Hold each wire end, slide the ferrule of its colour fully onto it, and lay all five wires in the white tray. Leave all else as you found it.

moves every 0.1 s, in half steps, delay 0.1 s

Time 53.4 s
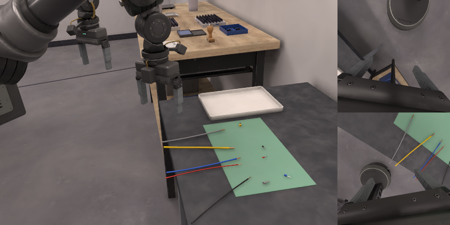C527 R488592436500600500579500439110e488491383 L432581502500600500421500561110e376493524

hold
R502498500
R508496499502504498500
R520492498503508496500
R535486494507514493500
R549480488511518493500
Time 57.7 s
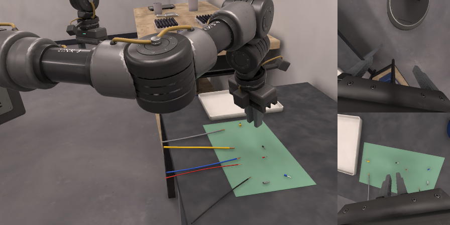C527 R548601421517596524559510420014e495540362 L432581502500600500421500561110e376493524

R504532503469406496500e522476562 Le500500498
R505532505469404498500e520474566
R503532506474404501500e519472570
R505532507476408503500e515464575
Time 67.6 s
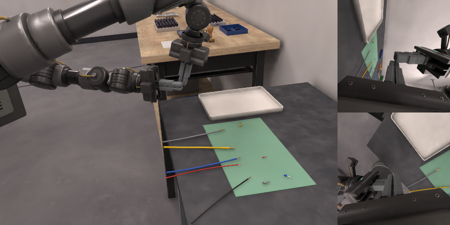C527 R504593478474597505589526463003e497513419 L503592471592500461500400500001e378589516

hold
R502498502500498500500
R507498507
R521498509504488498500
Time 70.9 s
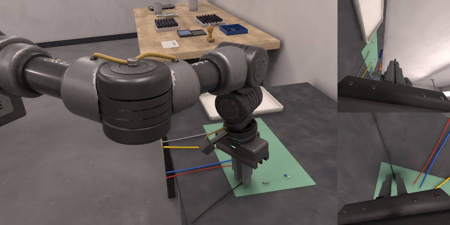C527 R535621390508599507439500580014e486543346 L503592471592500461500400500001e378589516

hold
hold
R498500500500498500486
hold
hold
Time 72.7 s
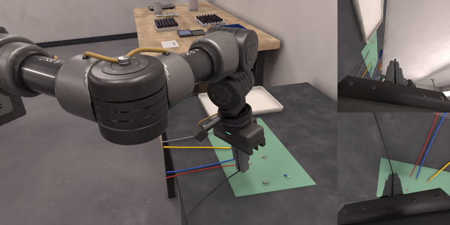C527 R535613392516599506446503584002e484542344 L503592471592500461500400500001e378588516

R500488516502510498500e505490505 Le500500504
R502486516502510498500e505492507
R500488516502510498500e505492507
R500484518501510496500e503494506
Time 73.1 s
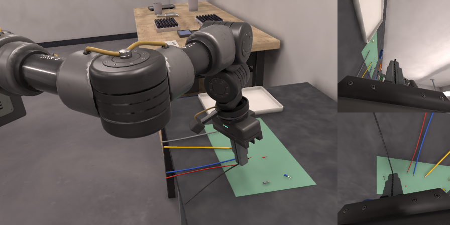C527 R535610395518598506452503588002e485540345 L504592471592500461500400500001e379588516

R500486514502510498500e503496506
R500488514502512498500e503498506
R500490516502510498500e505486507 Le500500502
R500492518502508498500e505492509
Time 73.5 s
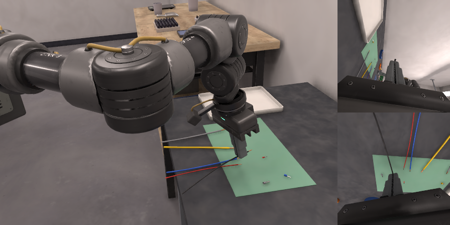C527 R535607398521598506460503591002e486539346 L503592471592500461500400500001e379588516

R500496518502508500500e507498511
R500496518504510501500e505502509
R501496510502512502500e503476506 Le500500502
R501494508502510500500e500458504
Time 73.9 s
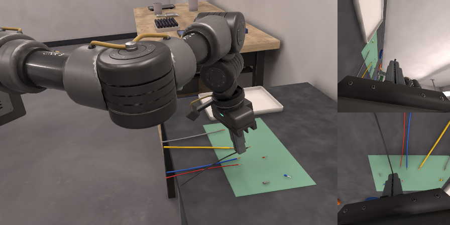C527 R535607401521598507465501594002e487538348 L503592472592500461500400500001e379588516

R500494518502510500500e506450513
R500490530502510500500e511446523
R501492540502510500500e514442529
R500496544504510500500e514444532
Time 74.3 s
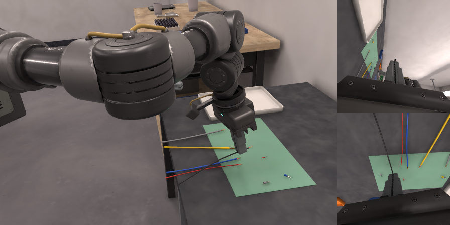C527 R535606400521597506470501595002e487534347 L503592471592500461500400500001e379588516

R500496544504510501500e514450532
R499498536504508501500e512462529
R501496520504508500500
R500498512502508500500
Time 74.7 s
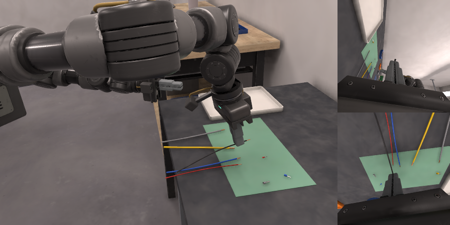C527 R535606407521597507476499597002e489525353 L503592472592500461500400500001e379588516

R500498512502508500500
R500496514502508500500
R500496516502508500500e504478516
R501496524504516503500e508460535
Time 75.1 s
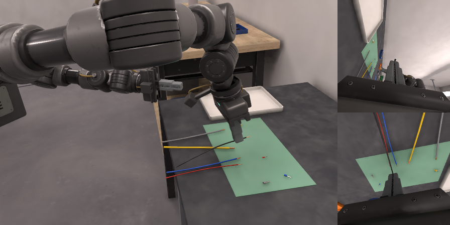C527 R536605410522597507482497598002e490522355 L504592471592500461500400500001e379588516

R503490558508536513500e518428580
R506484594511554521500e527428618
R505482624511568527500e530446641
R507482632509574527500e526474642
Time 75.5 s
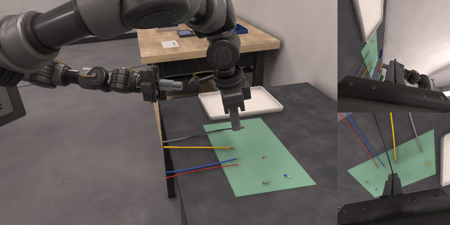C527 R536603424514599507511492599002e493510370 L503592471592500461500400500001e379588516

R507480636507578525500
R505480636505580522500
R505482634502580520500
R503480633502580518500
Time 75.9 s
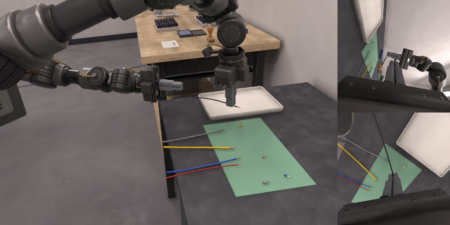C527 R538599452500600507564495577002e497507400 L504592471592500461500400500001e379588516

R489482622500580518500
R469482609496582519500
R438482588492586519500
R412482567490588519500
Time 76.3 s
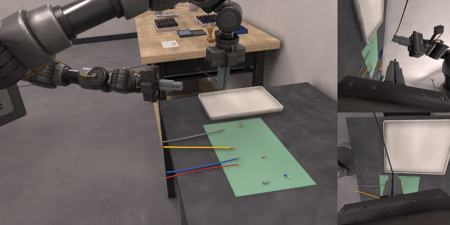C527 R534596476491599508595506529002e495511425 L504592471592500461500400500001e379588516

R399484545487582522500e491486511
R399484529483572524500e489480511
R415488515483552522500e489482511
R438494504484532518500
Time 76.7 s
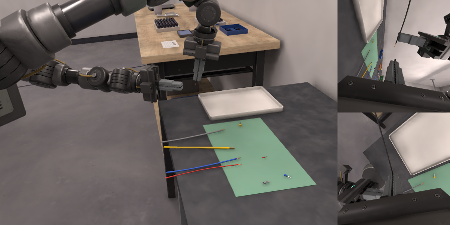C527 R514593485480598505594521474002e493509430 L503592471592500461500400500001e379588516

R461498495489516511500
R479498493493504509500e501514510
R489498493497500506500e503516508
Re502510504
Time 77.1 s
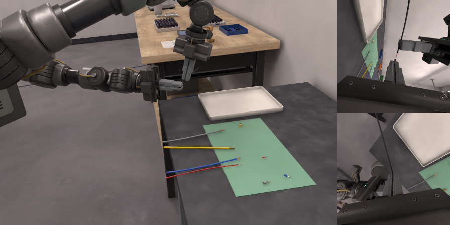C527 R507592485472596501589526463002e492509432 L503592471592500461500400500001e379588516

hold
R500500500
hold
L500500500500500500508
L500498502
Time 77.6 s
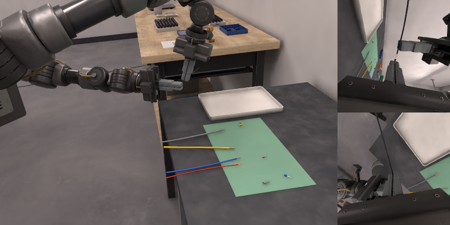C527 R507592485472596500589526463002e493511433 L503592471592500461500400500001e379588516

L499498504
L501498508
L501500508
L503500508
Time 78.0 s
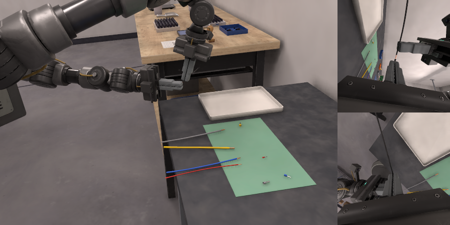C527 R507592485472596500589526463002e493511432 L504592473592500461500400500002e379588517

L503500508
hold
L500498504
hold
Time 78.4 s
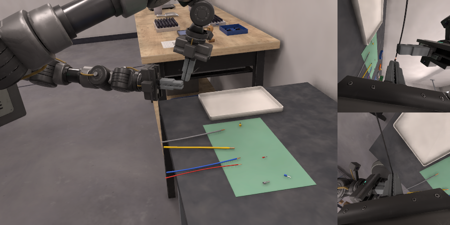C527 R507592485472596500589526463002e493511432 L504592474592500461500400500002e379587517

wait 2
L500500504
L503500508
L506500513
L506498515
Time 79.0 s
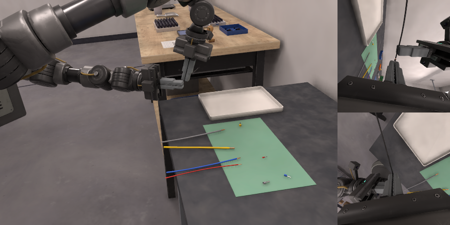C527 R507592485472596500589526463002e493511432 L504592475592500461500400500002e379587517

R498500500498500500500 L506498515
L504500514
hold
hold
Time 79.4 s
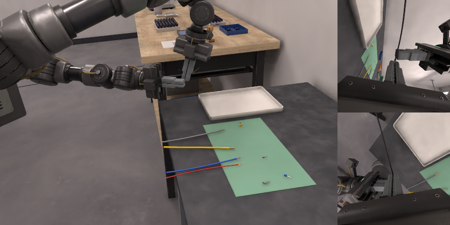C527 R507592485472596500589526463002e492511433 L505592477592500461500400500002e380586517

hold
L502500502500498500490
L502500504500498500512
hold
hold
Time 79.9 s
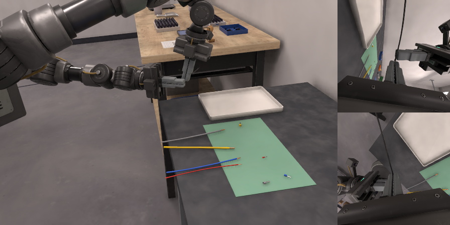C527 R507592485472596500589526463002e492511433 L506592477592500461500400500002e380586517

hold
R502498500 L498498496
R506498499500502498500 L494500487
R514500498500506498500 L491500477
